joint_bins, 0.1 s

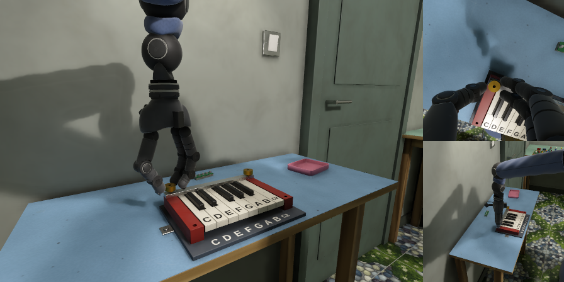R joints 103 2 108 109 68 6 -48, 547 -692 870, 0 0 -100, -89 -46 0, 27, tips 0 -25 176, 15 24 178, -15 24 178. Torso joints 666. Base. Camera 608 -241 1047, -33 -92 -20, -94 34 -1

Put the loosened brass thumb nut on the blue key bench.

131 129 131 128 124 129 165 45 128 128 128 128 128 128 128 128 128 128 128 128 128
